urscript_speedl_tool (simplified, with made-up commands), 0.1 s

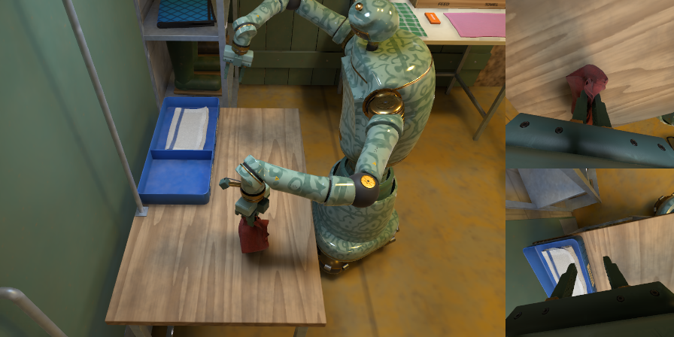R -75 814 1286, -24 97 0, 97 24 -1, 49. L 6 892 636, 0 100 0, 55 0 83, 10. Base. Camera 1796, 0 72 69, 100 -1 0

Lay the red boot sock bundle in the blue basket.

right: speedl(in_tool([0.000, 0.000, 0.000, 0.00, 0.00, 0.00]), a=5)
right: rq_move(141)
left: speedl(in_tool([0.187, 0.042, -0.171, 0.00, 0.00, 0.00]), a=5)
left: rq_move(243)
set_base([0.000, 0.000, 0.00])
